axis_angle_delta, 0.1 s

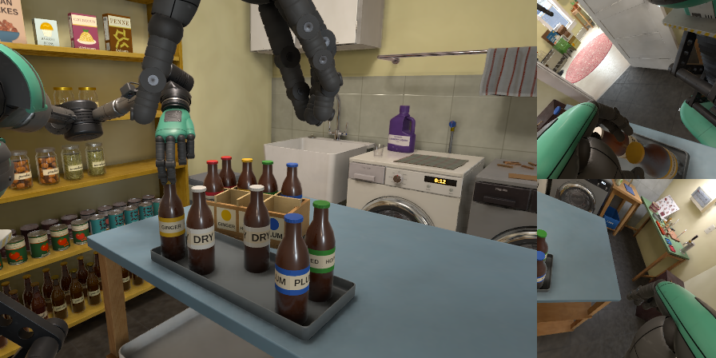R 399 -300 356, 0 0 -100, 100 0 0, 96, tips 15 -12 123, 21 106 124, 4 106 125, -13 107 122, -28 104 102. L 345 197 191, 0 0 -100, 10 100 0, 43, tips 15 -18 124, 23 -76 125, 6 -76 125, -10 -40 66, -22 -39 59. Base. Camera 359 -559 368, 25 94 -25, 97 -25 1

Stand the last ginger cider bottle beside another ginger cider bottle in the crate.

right position: 0.0 0.0 0.0
left position: 0.0 0.0 -1.6; gripper: 4.3; thumb: 0.0 0.0 0.0; index: 0.0 -0.1 0.0; middle: 0.0 0.0 0.0; ring: 0.0 0.0 0.0; little: 0.0 0.0 0.0
base: 0.0 0.0 0.0
